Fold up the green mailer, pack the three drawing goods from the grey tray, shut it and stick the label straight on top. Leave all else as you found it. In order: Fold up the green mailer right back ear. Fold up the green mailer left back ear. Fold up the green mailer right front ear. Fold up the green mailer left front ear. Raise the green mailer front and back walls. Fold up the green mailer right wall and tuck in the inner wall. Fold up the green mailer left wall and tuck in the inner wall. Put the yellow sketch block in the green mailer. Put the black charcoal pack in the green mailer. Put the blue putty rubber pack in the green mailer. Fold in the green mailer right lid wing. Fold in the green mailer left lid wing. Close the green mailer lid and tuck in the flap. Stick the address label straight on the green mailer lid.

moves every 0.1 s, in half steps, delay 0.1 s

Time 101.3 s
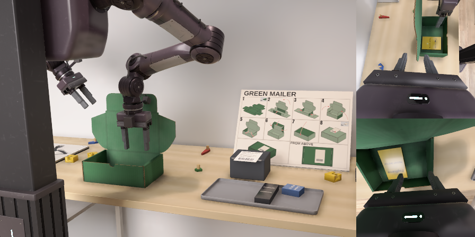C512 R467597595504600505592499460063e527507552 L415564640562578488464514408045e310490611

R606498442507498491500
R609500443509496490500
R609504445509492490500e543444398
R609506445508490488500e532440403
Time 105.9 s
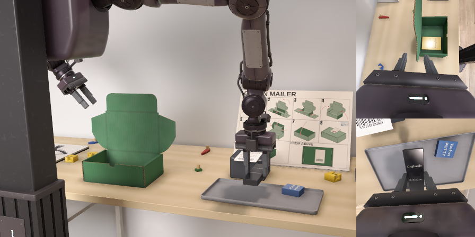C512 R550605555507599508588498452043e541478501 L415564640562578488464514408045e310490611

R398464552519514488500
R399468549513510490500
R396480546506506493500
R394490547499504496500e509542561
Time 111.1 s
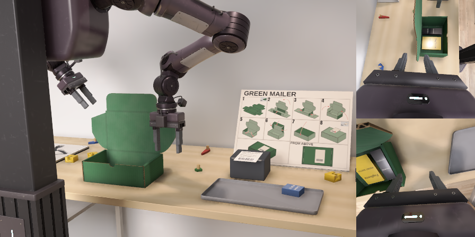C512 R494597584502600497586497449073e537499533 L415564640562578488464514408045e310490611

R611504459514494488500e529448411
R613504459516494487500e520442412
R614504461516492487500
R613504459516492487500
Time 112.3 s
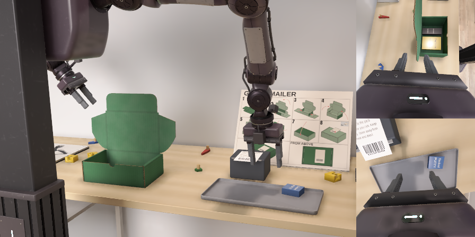C512 R569604558509599509584498446073e541481504 L415564640562578488464514408045e310490611

R577512471486514514500
R556508479490510508500
R537506485493508505500
R518502491e504510531
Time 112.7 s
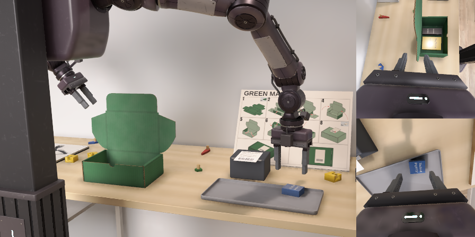C512 R583607553500600501579500439073e542488513 L415564640562578488464514408045e310490611

R505498496498502501500e500502517
hold
hold
hold
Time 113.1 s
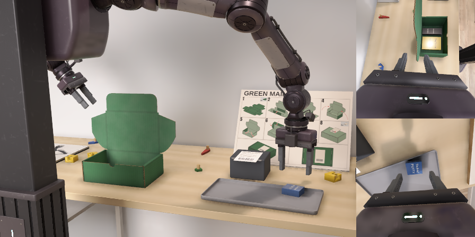C512 R584607553500600500578500438073e542488514 L415564640562578488464514408045e310490611

hold
R496498500
R494498500
hold
hold
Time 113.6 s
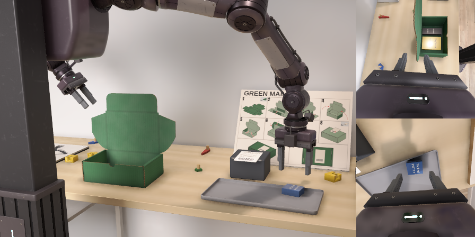C512 R584607553500600500578500438073e542488514 L415564640562578488464514408045e310490611

hold
R497520497500498500500
R497542497
R496546500500498500500
R496540500
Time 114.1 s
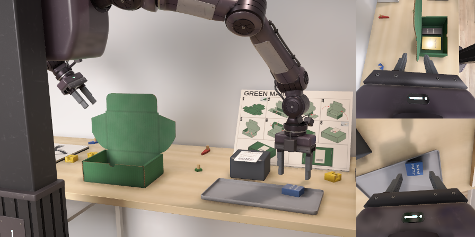C512 R583613553499600500579500439073e541493518 L415564640562578488464514408045e310490611

R497532499501498497500
R497524497
R497518499500500500500
R497512499
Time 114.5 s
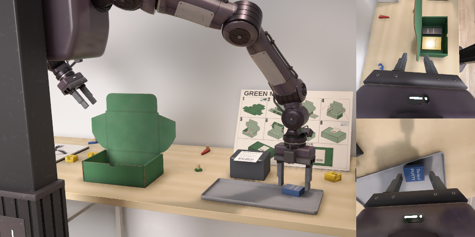C512 R583620553500600500580500440073e539498522 L415564640562578488464514408045e310490611

R497504499
R497500499
R497498499500500500470
hold
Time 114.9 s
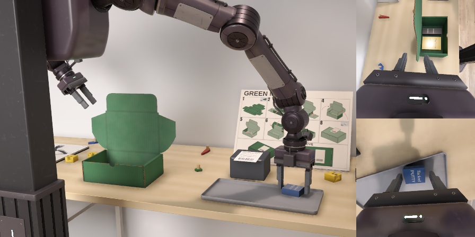C512 R583622553499600500580500439073e538499523 L415564640562578488464514408045e310490611

hold
hold
hold
hold
hold
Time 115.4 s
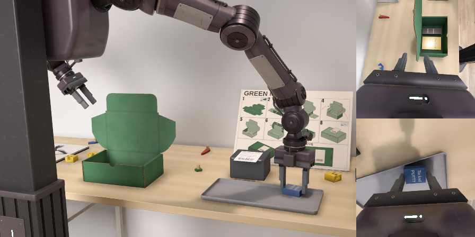C512 R583622553499600500580500439054e538499523 L415564640562578488464514408045e310490611

hold
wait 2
R497466499
R490436502501500497500
R463434511507504495500
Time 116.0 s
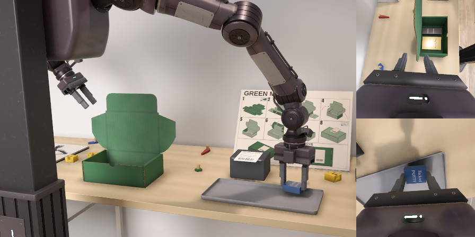C512 R583615553500600500580500439054e540493517 L415564641562578488464514408045e310490611

R434446523511510491500
R414454533514514488500
R402462540518514486500
R396468542519514488500
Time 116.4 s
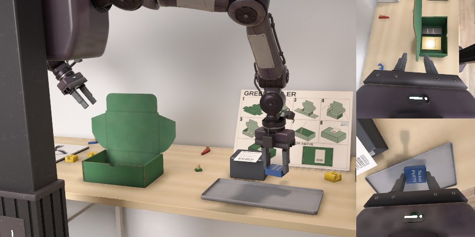C512 R565605560510599510573499432054e541482503 L415564640562578488464514408045e310490611

R395470540519514488500
R395472538516510487500
R394476536513506488500
R391484535510496492500
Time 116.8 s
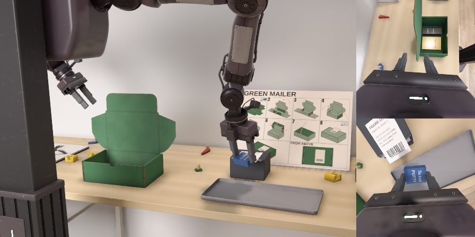C512 R542599569521596521568501426054e541479500 L415564640562578488464514408045e310490611

R391492535504484494500e505524528
R388496532500478496500
R389496534500476496500
R387500530499474496500
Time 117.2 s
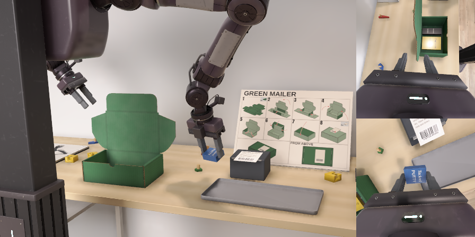C512 R518598576521594526578500437054e541486507 L415564640562578488464514408045e310490611

R390500532499474496500
R390500532498476494500e490558571
R390498532498476494500
R391498535497478497500
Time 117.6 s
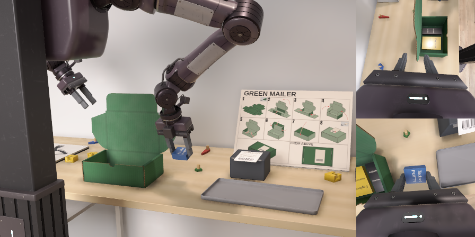C512 R493598584520594528588496453054e538499522 L415564640562578488464514408045e310490611

R391502535492480501500
R394502543488486507500e437576595
R397502548483494511500e423568604
R400502551477498513500e413556606
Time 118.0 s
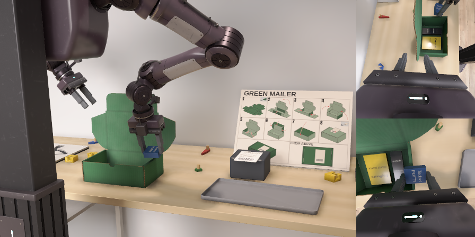C512 R469599594512597522593496464054e526515542 L415564640562578488464514408045e310490611

R402502550476500514500e413534606
R410502545477500513500e425504602
R423500540481498512500e438482592
R443500530487498510500e453474571
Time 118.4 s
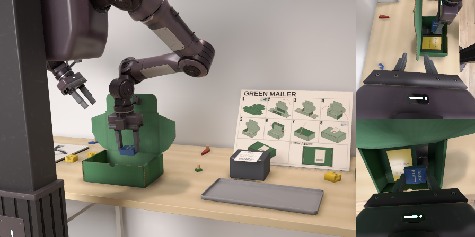C512 R449599605503600504593499464054e509518563 L415564641562578488464514408045e310490611

R461500520491500506500e468476550
R480500510495500504500e482486529
R494498502
hold
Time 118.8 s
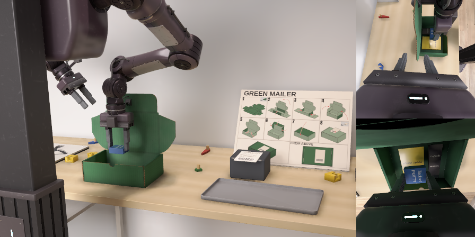C512 R444600608500600499594500465054e505515570 L415564641562578488464514408045e310490611

hold
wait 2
R503500497
R505500496
hold
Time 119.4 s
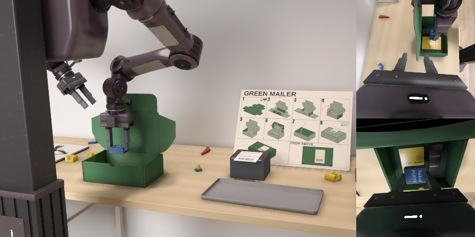C512 R444600608500600500593500464054e505515570 L415564641562578488464514408045e310490611

hold
hold
R501522497
R501544497
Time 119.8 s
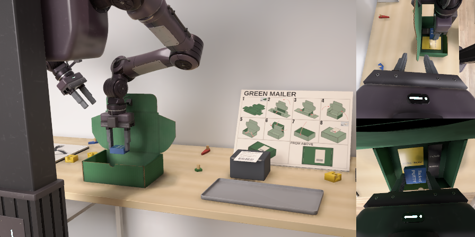C512 R444600608500600500593500465054e505515570 L415564640562578488464514408045e310490611

R501552497
R501552497
R501548497
R499538498
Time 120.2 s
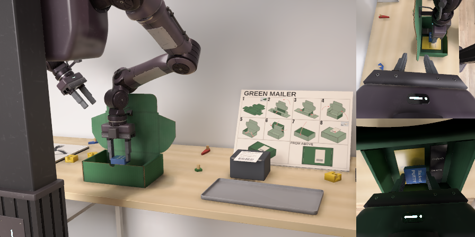C512 R444612608500600499594500465054e502519568 L415564641562578488464514408045e310490611

R499528498
R501520497502500499511
R503510497
hold
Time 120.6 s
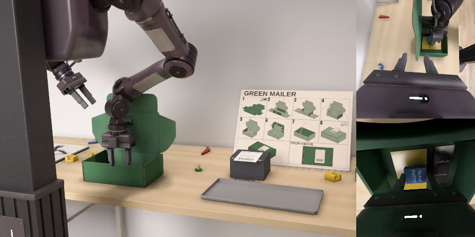C512 R444619608500600500594500465054e501521567 L415564641562578488464514408045e310490611

hold
hold
hold
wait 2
R499464498e507486508
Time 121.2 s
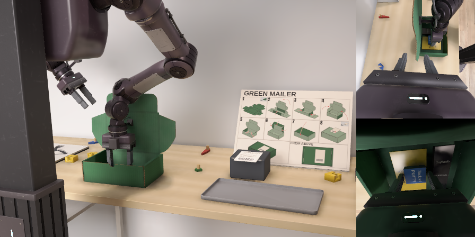C512 R444619608500600500594500465065e501521567 L415564641562578488464514408045e310490611

R505432496501500502475e523476508
R526418485502496506500
R550418469506492509500
R573430456509490511500
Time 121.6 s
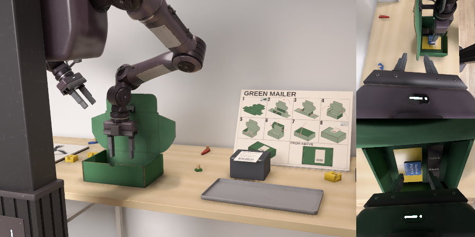C512 R449602605496600503594504468058e513514564 L415564641562578488464514408045e310490611

R587444448510486513500
R592450445510482515500
R590450451512478514500
R583450466520466511500e567428389
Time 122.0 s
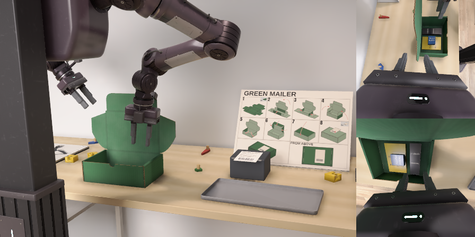C512 R469590594485598510597517481040e534503540 L415564640562578488464514408045e310490611

R576450486527454508500
R565454500530448505500
R557458507531446502500
R552462511533444502500
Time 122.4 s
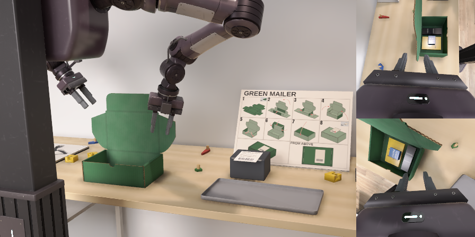C512 R484580593474594523595521523040e542489519 L415564640562578488464514408045e310490611

R550462512532444500500
R550462512530446501500
R545464516529446501500
R531474522525444498500
